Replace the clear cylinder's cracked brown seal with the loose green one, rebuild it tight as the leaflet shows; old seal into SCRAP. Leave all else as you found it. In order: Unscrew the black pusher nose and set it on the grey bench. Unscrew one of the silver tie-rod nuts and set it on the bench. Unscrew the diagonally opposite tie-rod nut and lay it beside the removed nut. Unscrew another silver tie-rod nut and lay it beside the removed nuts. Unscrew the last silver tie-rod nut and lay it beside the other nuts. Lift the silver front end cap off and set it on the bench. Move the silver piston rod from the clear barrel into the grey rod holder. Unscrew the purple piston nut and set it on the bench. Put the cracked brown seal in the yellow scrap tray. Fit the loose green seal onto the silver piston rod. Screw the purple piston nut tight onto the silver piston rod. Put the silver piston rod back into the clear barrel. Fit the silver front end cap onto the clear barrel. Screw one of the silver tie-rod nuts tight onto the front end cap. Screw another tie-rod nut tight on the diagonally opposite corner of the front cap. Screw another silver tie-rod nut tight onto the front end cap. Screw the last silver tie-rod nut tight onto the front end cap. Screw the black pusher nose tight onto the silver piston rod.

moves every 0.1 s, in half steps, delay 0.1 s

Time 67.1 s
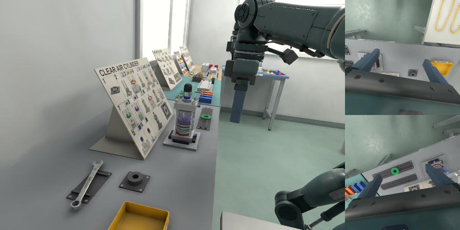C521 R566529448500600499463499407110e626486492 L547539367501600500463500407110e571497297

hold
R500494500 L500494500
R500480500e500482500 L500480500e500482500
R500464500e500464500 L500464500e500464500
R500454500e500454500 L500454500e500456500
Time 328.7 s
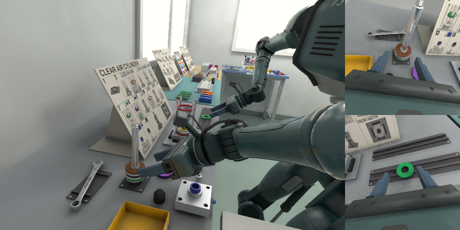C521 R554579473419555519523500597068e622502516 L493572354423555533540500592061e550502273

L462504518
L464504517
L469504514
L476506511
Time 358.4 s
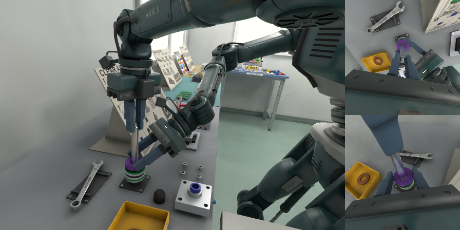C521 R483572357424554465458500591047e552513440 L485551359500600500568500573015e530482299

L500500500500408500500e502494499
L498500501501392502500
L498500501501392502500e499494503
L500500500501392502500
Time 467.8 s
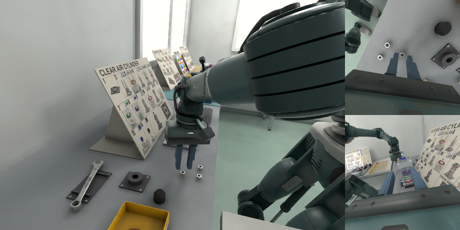C521 R533541463468500405405500532040e621513513 L518582368500600500401500483021e532502298

hold
L498516501
L499530503
L501530502
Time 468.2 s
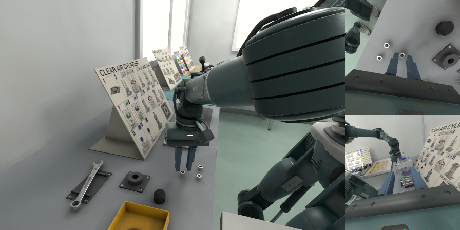C521 R533541463468500405405500532040e621513513 L518586368500600500401500483021e532504299

L500522500
L500512500
L500504500
hold
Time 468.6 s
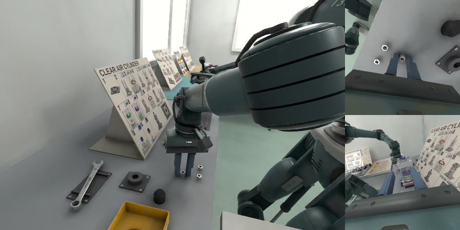C521 R533541463468500405405500532040e621513513 L517588368500600500401500483021e533505299

L500500500500500500479
hold
hold
hold
hold
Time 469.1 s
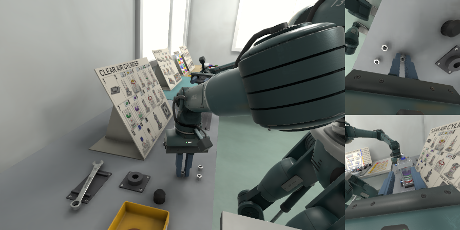C521 R533541463468500405405500532040e621513513 L517588368500600500401500483012e533505299

hold
L501472502500486500500
L500442504502466499500e497470490
L499414514502442499500
L502396529500424500500
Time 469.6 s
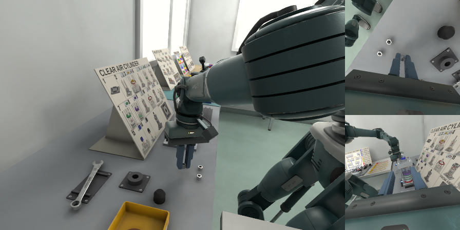C521 R533541463468500405405500532040e621513513 L517576369500600501409500459012e532500298

L504386537500414500500
L501386540500410500500e484454525
L501390547500406500500
L500398559502402499500
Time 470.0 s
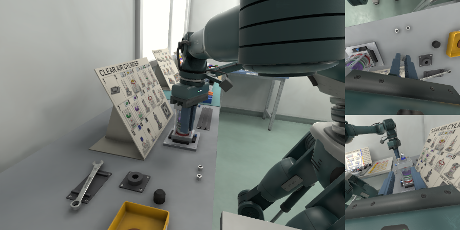C521 R533541463468500405405500532040e621513513 L518551378500600500455500411012e529491304

L498414576502398499500
Re500498500 L497432590501396502500e481466587
L494454603501398502500e486470601
L493474613503402501500e494480610
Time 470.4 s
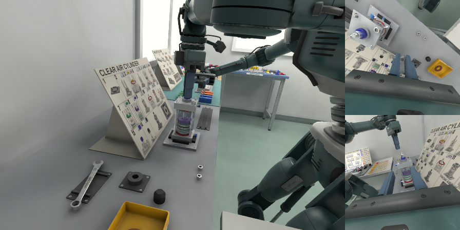C521 R533541463468500405405500532040e621513513 L517536398500600500531500405012e525484323

L492490620503404501500
L490500621501408502500
L492516607501410502500
L493530583502416504500
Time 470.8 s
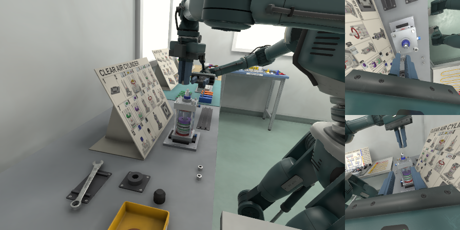C521 R533541463468500405405500532040e621513513 L516536426501600499589499455012e527483349

L493536547504438503500
L497534515503464501500e504512512
L497522499501484502500
hold
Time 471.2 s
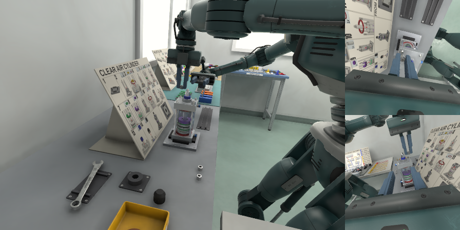C521 R533541463468500405405500532040e621513513 L516542429500600500598500478012e529486355

hold
hold
L500518500500490500500
L500532500500482500500
L500526500500486500500
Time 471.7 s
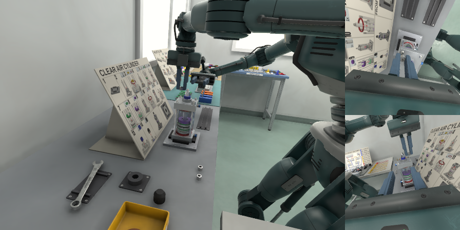C521 R533541463468500405405500532040e621513513 L516544429500600500599500483012e529488355

L500516500
L500510500
L500508500
hold
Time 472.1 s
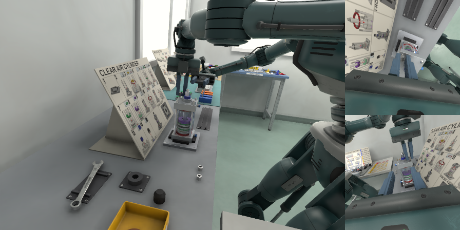C521 R533541463468500405405500532040e621513513 L516548429500600500599500488012e529489355

L500502500
L500502500
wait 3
L500502500500546500500
L500502500500592500500
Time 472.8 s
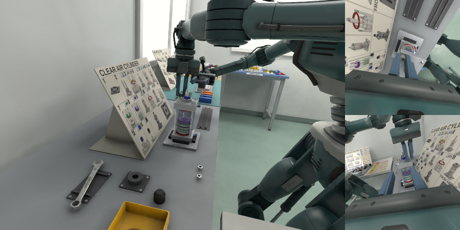C521 R533541463468500405405500532040e621513513 L515548429500600500599500483012e529490355

L500502500499606498500e500496500
L500502500497608499500
L500502500498610501500
L500502500497608499500
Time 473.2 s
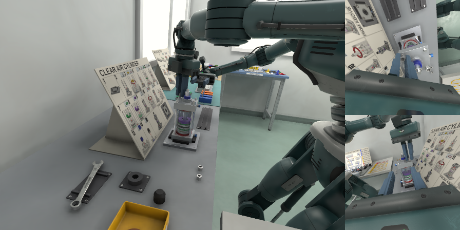C521 R533541463468500405405500532040e621513513 L515548429500600500555500417012e529489355

L500502500497608499500e501498502
L500502500497610499500
L500502500497610499500
L500502500497608499500e501500502
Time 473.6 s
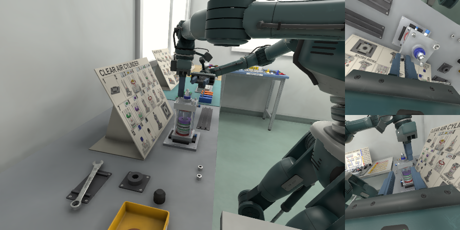C521 R533541463468500405405500532040e621513513 L515548429500600500476500403012e529489355

L500502500497608499500
L500502500497608499500
L500502500497610499500e501498502
L500502500497610499500
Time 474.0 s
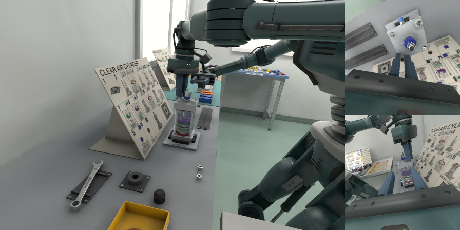C521 R533541463468500405405500532040e621513513 L515548429500600500412500452012e529489355

L500502500497608499500
L500502500498610501500e499496503
L500502500498610501500
L500502500497610499500
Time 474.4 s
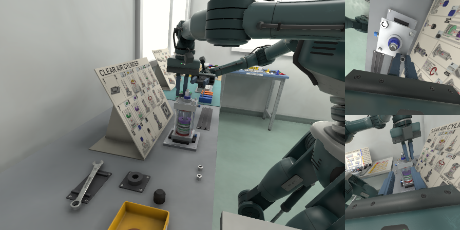C521 R533541463468500405405500532040e621513513 L515548429500600500406500533012e529489355

L500502500497608499500e501496502
L500502500500608500500
L500502500500610500500
L500502500497608499500
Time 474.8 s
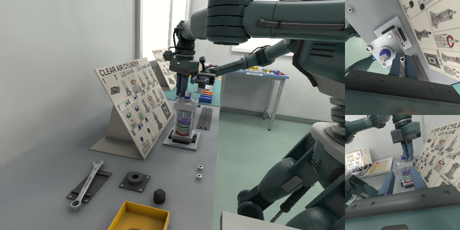C521 R533541463468500405405500532040e621513513 L516548429500600501461500592012e529489355

L500502500497608499500e502496499
L500502500497608499500
L500502500497608499500
L500502500499610498500
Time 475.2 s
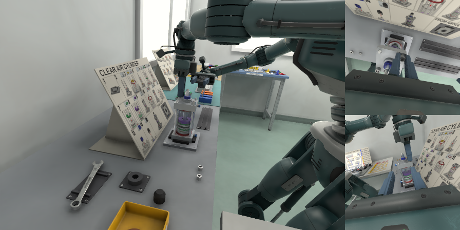C521 R533541463468500405405500532040e621513513 L516548429500600500551500586012e529489355

L500502500499608498500e500498496
L500502500498602501510
L500502500498564501509
hold
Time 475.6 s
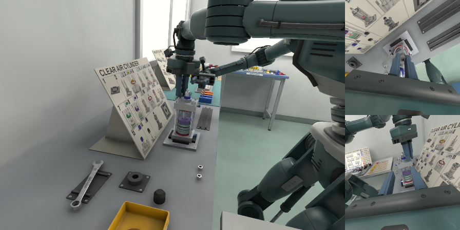C521 R533541463468500405405500532040e621513513 L516549429500600500593500537018e529489355

hold
L500498500500492500500
L500500500502452499500
L500500500502408499500e500500500
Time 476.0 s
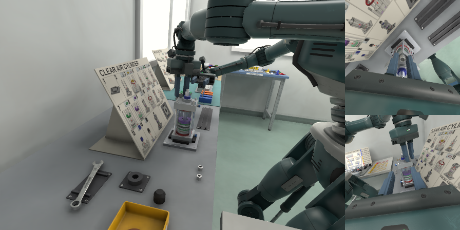C521 R533541463468500405405500532040e621513513 L516549429500600500592500540021e529489355

L500500500500390500500
L500500500501386502500e500496500
L500500500501386502500
L498498501501386502500
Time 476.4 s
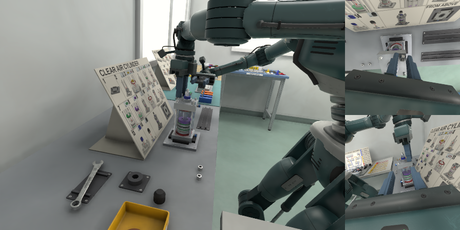C521 R533541463468500405405500532040e621513513 L516549429500600500532500595021e529489355

L500500500502384499500e499498503
L500500500502386499500
L500498500501388502500
L500500500501386502500
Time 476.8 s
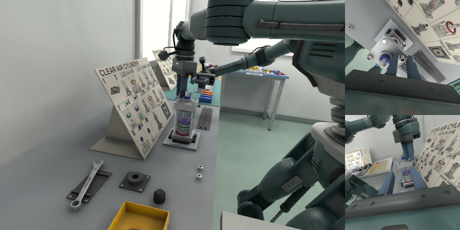C521 R533541463468500405405500532040e621513513 L515548429500600500439500579021e529489355

L500502500502386499500e500498500
L500500500502386499500
L500500500501386502500
L500502500500386500500e501502502
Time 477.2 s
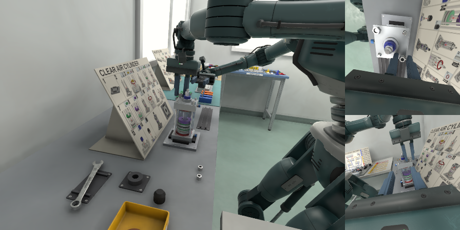C521 R533541463468500405405500532040e621513513 L515549429500600500401500515021e529489355

L500500500502386499500
L500498500501386502500
L500500500501386502500e500496500
L500500500502386499500
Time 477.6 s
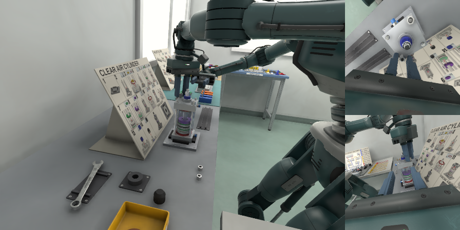C521 R533541463468500405405500532040e621513513 L515549429500600500432500426021e529489355

L500500500502386499500
L500500500501386502500
L500500500501386502500e500496500
L500500500503386501500
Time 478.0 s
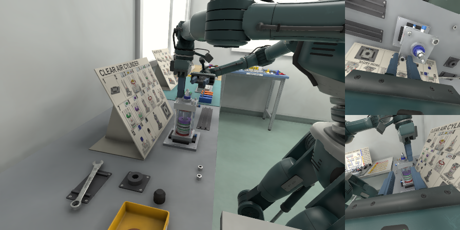C521 R533541463468500405405500532040e621513513 L515549429500600500502500400021e529489355

L500500500502384499500
L500500500502394499479e500502500
L500500500500436500500
L500500500500478500500
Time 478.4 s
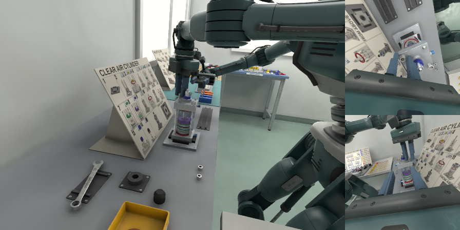C521 R533541463468500405405500532040e621513513 L515548429501600500575500434013e529489355

L500500500500496500500
L500500500500508500500
L500500500500550500500
L500500500500592500500
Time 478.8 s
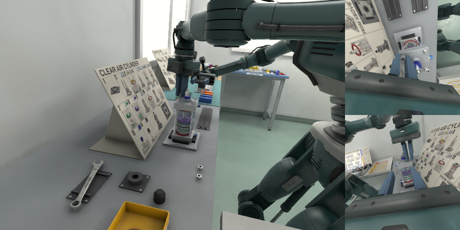C521 R533541463468500405405500532040e621513513 L515548429501600500571500430012e529490355

L500500500498610501500e500496500
L500500500498614501500
L500500500497614499500
L500500500497612499500e501498502
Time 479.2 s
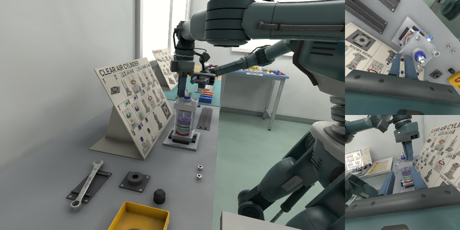C521 R533541463468500405405500532040e621513513 L515549429500600500485500401012e529490355

L500500500497614499500
L500500500497616499500e501496502
L500500500497614499500
L500500500497614499500
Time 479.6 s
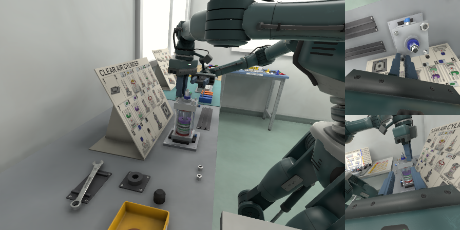C521 R533541463468500405405500532040e621513513 L515549429500600500421500439012e529489355

L500500500497614499500e501494502
L500500500498614501500
L500500500498614501500
L500500500498614501500
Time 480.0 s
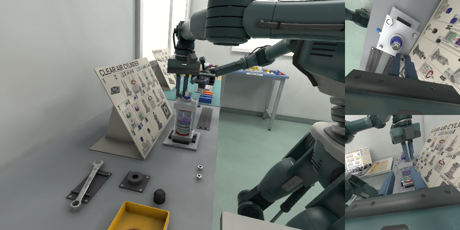C521 R533541463468500405405500532040e621513513 L515549429500600500402500521012e529489355

L500500500498614501500e500496504
L500500500497614499500
L500500500497616499500
L500500500498614501500
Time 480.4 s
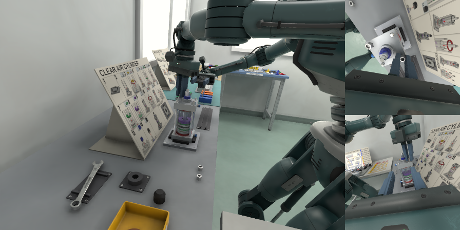C521 R533541463468500405405500532040e621513513 L516549429500600500454500589012e529489355

L500500500500614500500e498494501
L500500500499614498500
L500500500497614499500
L500500500497614499500
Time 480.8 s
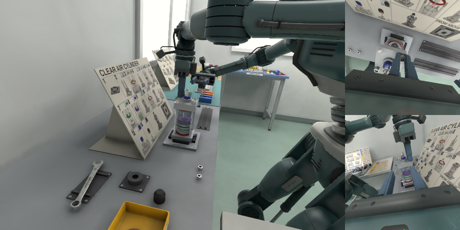C521 R533541463468500405405500532040e621513513 L516549429500600500538500592012e529489355

L500500500498614501500e500496500
L500500500500606500500
L500500500499566498500
L500500500498522501500
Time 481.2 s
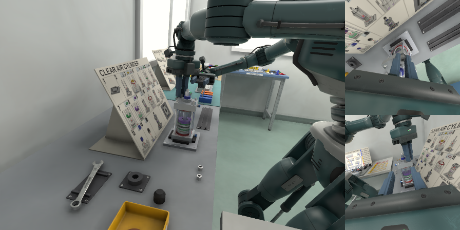C521 R533541463468500405405500532040e621513513 L515549429500600500594500535012e529489355

hold
L500500500500500500500
hold
L500500500500500500510
L500500500500500500509
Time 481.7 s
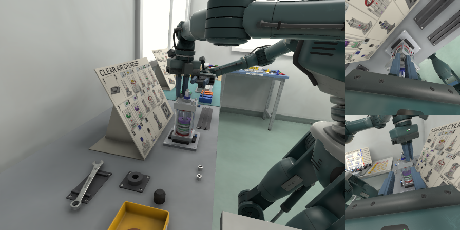C521 R533541463468500405405500532040e621513513 L515549429500600500594500533015e529489355

hold
hold
L500500500500492500500
L500500500500452500500
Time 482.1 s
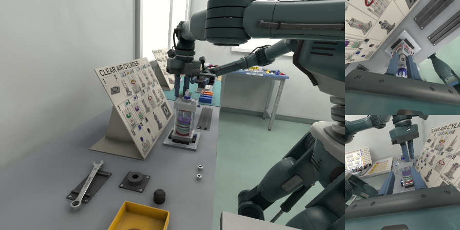C521 R533541463468500405405500532040e621513513 L515549429500600500593500535021e529489355

L500500500500408500500e501498502
L500500500501390502500
L500500500501386502500e500498500
L500500500502386499500
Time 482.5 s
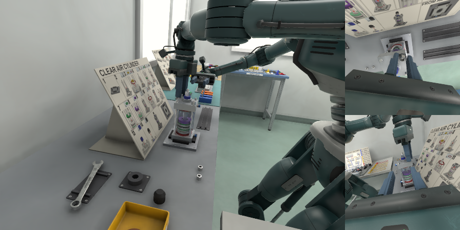C521 R533541463468500405405500532040e621513513 L516549429500600500532500595021e529489355

L498500501503384501500e499498503
L500500500501386502500
L500500500500386500500
L500500500502386499500e500502500
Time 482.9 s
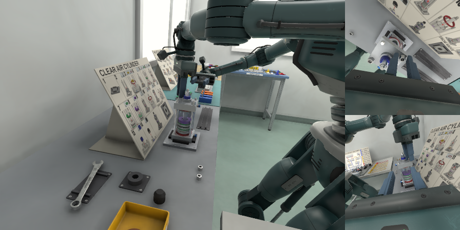C521 R533541463468500405405500532040e621513513 L515549429500600500458500591021e529489355

L500500500501386502500
L500500500501386502500e500496500
L500500500502386499500
L500500500502386499500
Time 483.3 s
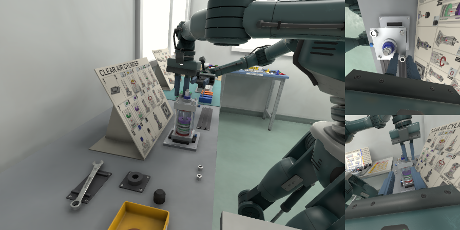C521 R533541463468500405405500532040e621513513 L515549429500600500403500526021e529489355

L500500500501386502500e501498497
L502500499501386502500
L500500500502386499500
L500500500502386499500e500502500
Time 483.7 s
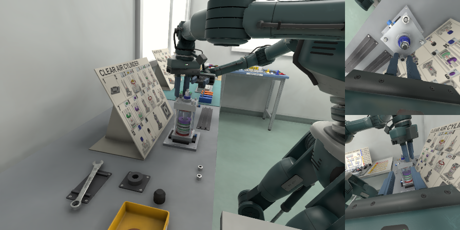C521 R533541463468500405405500532040e621513513 L515549429500600500425500434021e529490355

L500500500500386500500
L500500500501386502500e500498500
L500502500501386502500
L500500500503386501500e499500498
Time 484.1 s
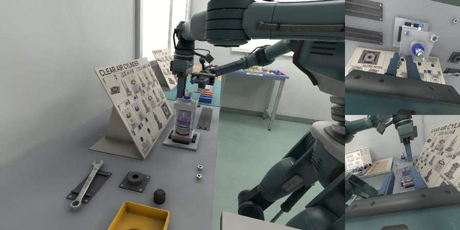C521 R533541463468500405405500532040e621513513 L515549429500600500492500400021e529490355

L500500500503386501500
L500500500502386499500e499498503
L500500500502394499479
L500498500500434500500
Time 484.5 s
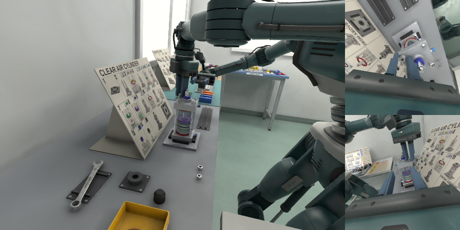C521 R533541463468500405405500532040e621513513 L515549429500600500569500428016e529490355

L500498500500478500500
L500500500
L500500500500508500500
L500500500500548500500
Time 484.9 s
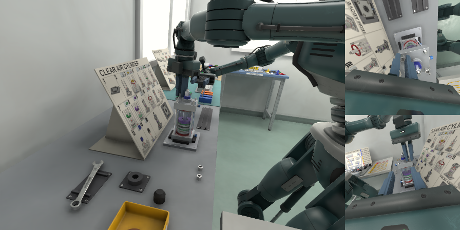C521 R533541463468500405405500532040e621513513 L515549429500600500571500430012e529490355

L500500500500592500500
L500500500498610501500e500492500
L500500500498614501500
L500500500497614499500
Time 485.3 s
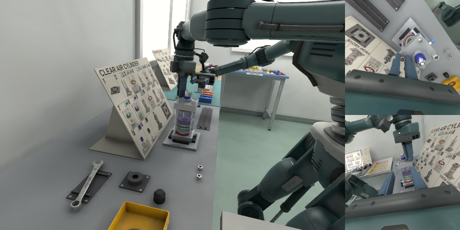C521 R533541463468500405405500532040e621513513 L515549429500600500507500400012e529489355

L500500500497614499500
L500500500497614499500e501496502
L500500500497614499500
L500500500497614499500
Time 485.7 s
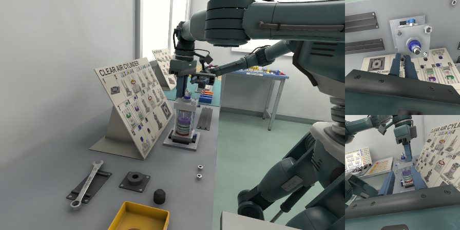C521 R533541463468500405405500532040e621513513 L515549429500600500428500431012e529489355

L500500500497614499500
L500500500497614499500e502494499
L500500500498614501500
L500500500498614501500
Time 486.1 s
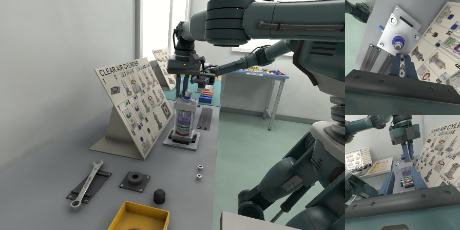C521 R533541463468500405405500532040e621513513 L515549429500600500401500511012e529489355

L500500500497614499500
L500500500498614501500e499492503
L500500500498616501500
L500500500497614499500
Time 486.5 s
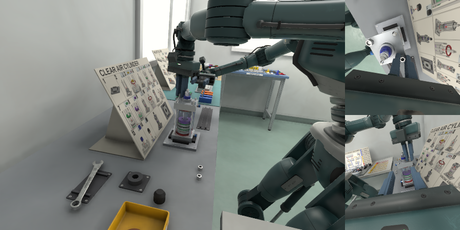C521 R533541463468500405405500532040e621513513 L515549429500600500454500589012e529489355

L500500500497614499500
L500500500500614500500e499494498
L500500500500614500500
L500500500497616499500
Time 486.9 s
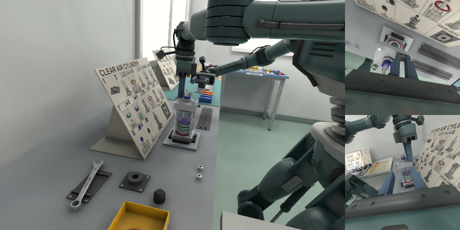C521 R533541463468500405405500532040e621513513 L515549429500600500528500596012e529488355

L500500500497614499500
L500500500497614499500
L500500500497606499510e501492502
L500500500500566500509
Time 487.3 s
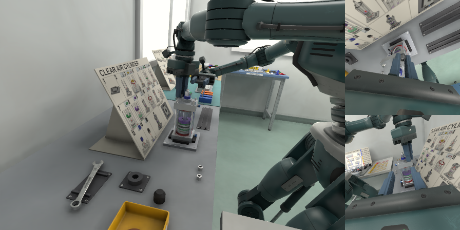C521 R533541463468500405405500532040e621513513 L515549429500600500593500537019e529489355

L500500500500522500500
hold
L500500500500492500500
L500500500500452500500
